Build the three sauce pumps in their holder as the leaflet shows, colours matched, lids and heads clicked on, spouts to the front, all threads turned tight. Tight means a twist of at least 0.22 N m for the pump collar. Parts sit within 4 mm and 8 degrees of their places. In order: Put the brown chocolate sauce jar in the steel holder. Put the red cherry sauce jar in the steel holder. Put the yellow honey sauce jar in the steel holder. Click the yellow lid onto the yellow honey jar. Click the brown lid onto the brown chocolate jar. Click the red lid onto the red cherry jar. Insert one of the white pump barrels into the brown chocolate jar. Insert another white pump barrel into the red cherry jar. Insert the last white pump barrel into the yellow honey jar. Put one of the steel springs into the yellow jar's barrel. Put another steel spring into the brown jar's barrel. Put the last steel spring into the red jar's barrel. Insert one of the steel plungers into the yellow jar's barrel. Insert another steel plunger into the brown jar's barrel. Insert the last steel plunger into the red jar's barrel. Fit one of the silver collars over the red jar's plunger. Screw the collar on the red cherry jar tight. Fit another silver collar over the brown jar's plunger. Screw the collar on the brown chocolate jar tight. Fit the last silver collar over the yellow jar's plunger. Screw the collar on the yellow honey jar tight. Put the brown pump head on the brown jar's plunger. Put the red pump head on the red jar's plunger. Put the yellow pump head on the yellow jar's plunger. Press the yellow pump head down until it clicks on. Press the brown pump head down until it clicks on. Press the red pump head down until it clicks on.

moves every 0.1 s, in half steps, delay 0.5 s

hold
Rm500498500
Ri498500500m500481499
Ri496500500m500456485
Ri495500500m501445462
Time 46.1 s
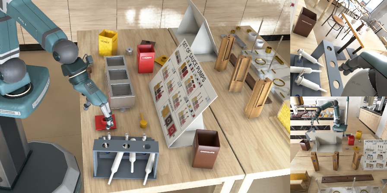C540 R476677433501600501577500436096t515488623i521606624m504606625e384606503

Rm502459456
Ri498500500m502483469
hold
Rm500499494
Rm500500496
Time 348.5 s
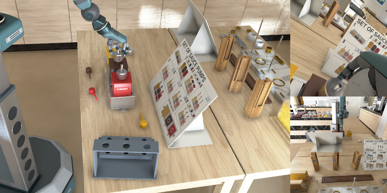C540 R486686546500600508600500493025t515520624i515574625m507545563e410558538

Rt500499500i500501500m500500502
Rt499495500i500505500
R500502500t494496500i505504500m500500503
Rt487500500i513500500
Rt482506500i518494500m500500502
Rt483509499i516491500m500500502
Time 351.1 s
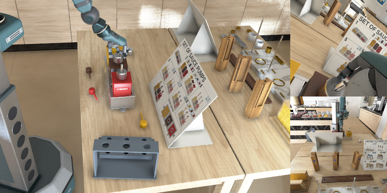C540 R485689546501600508600500493027t514518625i515574625m506545569e412560538

Rt497510500i503491500
Rt504511501i496490499
Rt507511500i494490498
Rt508507500i494493498
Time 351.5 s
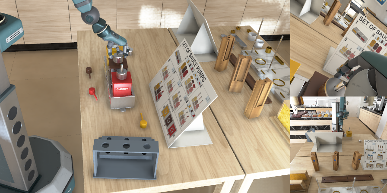C540 R485688546501600508600500493029t505516625i525577625m506545570e412560538

Rt509505500i494493498
Rt510504500i493494498
Rt511505500i492495498
Rt512505499i491495498
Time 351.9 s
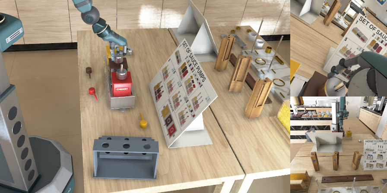C540 R485688546501600508600500493014t495526625i535567625m506545570e412560538

R499500498t513506499i490494498
Rt513507498i491493498
Rt511508498i492492498
Rt509510498
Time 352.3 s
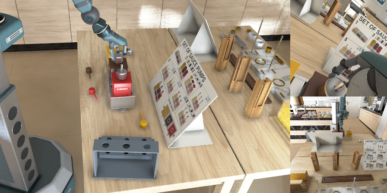C540 R485689546501600508600500493017t499525624i531568625m506545570e412560538

Rt504499500i497502500
Rt502496500i499505500
R500500500t500496500i500505500
Rt494498500i506502500
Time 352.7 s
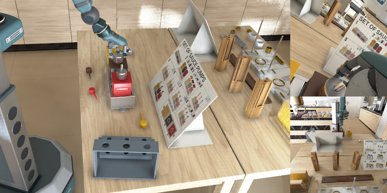C540 R485689546501600508600500493023t508520625i521572625m506545570e412560538

Rt486502500i514498500
Rt481507500i518493500
Rt484509499i515492500
Rt493510499i506492500
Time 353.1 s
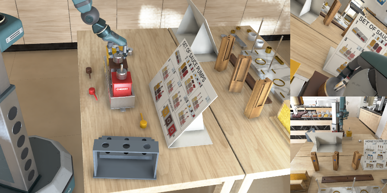C540 R485689546501600508600500493027t514518625i515575625m506545570e412560538

Rt502511500i498491499
Rt507511500i494489498
Rt509507501i495492499
Ri495493499
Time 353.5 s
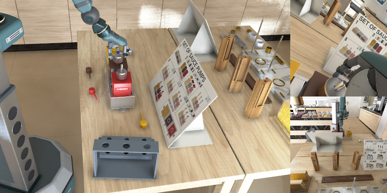C540 R485689546501600508600500493027t501517625i529575625m506545570e412560538

Rt509505500i494494498
Rt510504500i492495498
Rt512504499i491495498
Rt513505499i490495498
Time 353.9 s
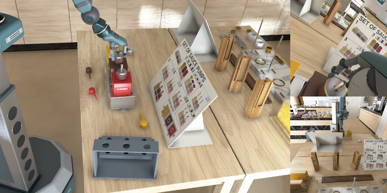C540 R485689546501600508600500493013t495527624i534567625m506545570e412560538

Rt514507498i491494498
Rt513508498i492493498
Rt511509498i494492498
Rt505500500i496501500
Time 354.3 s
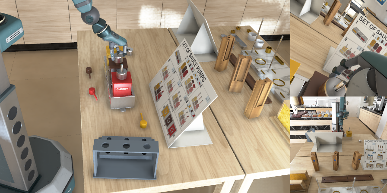C540 R485689546501600508600500493017t498525625i530568625m506545570e412560538

Rt502498500i498504500
Rt501496500i499505501
Rt497497500i503504500
Rt489500500i511500500
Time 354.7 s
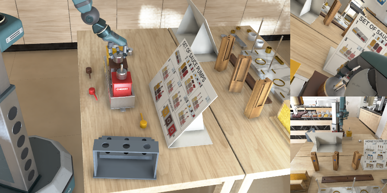C540 R485689546501600508600500493024t510519625i519572625m506545570e412560538

Rt482505500i517495500
Rt482509499i517492500
Rt489510499i510491499
Rt499510500i502491499
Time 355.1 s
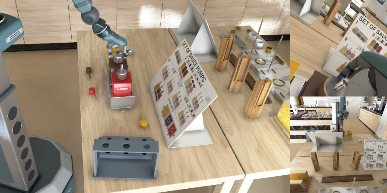C540 R485689546501600508600500493029t514517625i515576625m506545570e412560538

Rt506511501i496490499
Rt508510501i494490499
Rt508506501i494492499
Rt509505500i494493498
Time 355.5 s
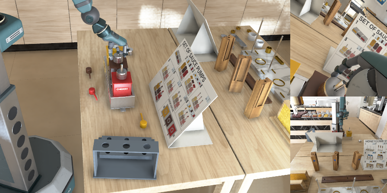C540 R485689546501600508600500493025t497519625i532573625m506545570e412560538

R500502500t510504500i492494498
Rt511504499i491495498
Rt512504499i490495498
Rt513505499i490494498
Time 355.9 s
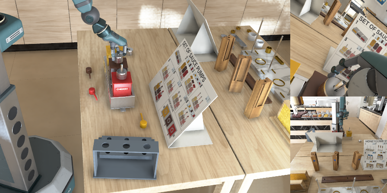C540 R485689546501600508600500493013t495528625i534567625m506545570e412560538

Rt513507498i491493498
Rt511509498i493492498
Rt509510498
Rt503499500i497503500
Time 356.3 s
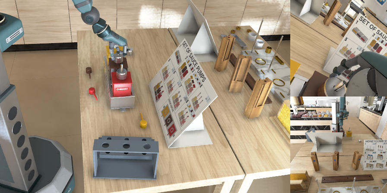C540 R486689546501600508600500493018t500524625i529569625m506545570e412560538

Rt502496500i499506501
Rt499496500i501505501
Rt492498500i508502500
Rt484503500i515497500
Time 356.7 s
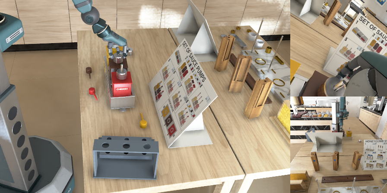C540 R485689546501600508600500493024t511519625i517572625m506545570e412560538

Rt481508500i518493500
Rt486510499i513491499
Rt495510500i505491499
Rt504511501i498490499
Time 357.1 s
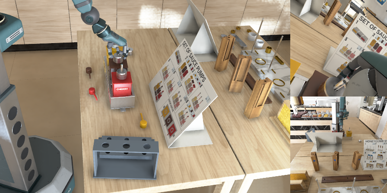C540 R485689546501600508600500493030t514516625i515577626m506545570e412560538

Rt507511500i494490498
Rt508507501i494492499
Rt509505500
Rt510504500i493494498
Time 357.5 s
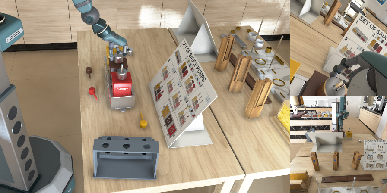C540 R485689546501600508600500493022t495521624i534571625m506545570e412560538

Rt511503500i492494498
Rt512503499i491495498
Rt513504499i491494498
Rt514506499i491494498
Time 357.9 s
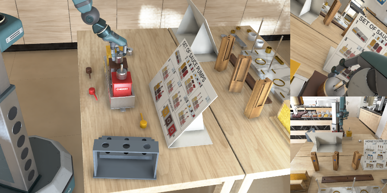C540 R485689546501600508600500493012t495528624i534567625m506545570e412560538

Rt512507498i492493498
Rt510509498i494492498
Rt505499500i496502500
Rt502496500i498505500
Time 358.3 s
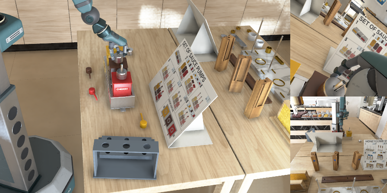C540 R486689546501600508600500493019t501524625i527570625m506545570e412560538

Rt501495500i500506500
R500500500t496497500i505503500
Rt487501500i512499500
Rt481506500i517494500
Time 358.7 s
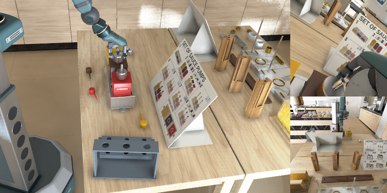C540 R485689546501600508600500493024t512520625i517572625m506545570e412561538

Rt483509499i516492500
Rt492510499i509491500
Rt501510500i500491499
Rt506511501i495489499
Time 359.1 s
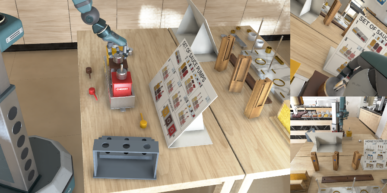C540 R485689546501600508600500493031t514515625i516578625m506545570e412560538

Rt508507501i494491499
Rt508506501i494493499
Rt509505500i494494498
Rt509504500i492494498
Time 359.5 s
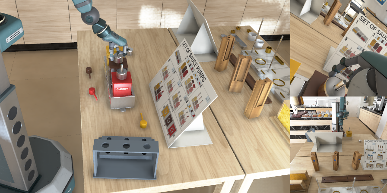C540 R485689546501600508600500493019t494523624i536570625m506545570e412560538

Rt511504499i491494498
Rt512504499i490494498
Rt513506499i491494498
Rt512507498i491493498
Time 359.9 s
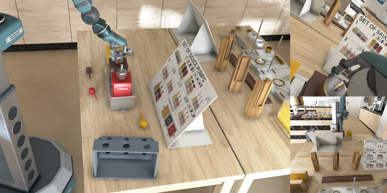C540 R485689546501600508600500493014t497527625i534567626m506545570e412560538

Rt511509498i493492498
Rt506500500i495501500
Rt503498500i498503500
Rt501496500i499505500
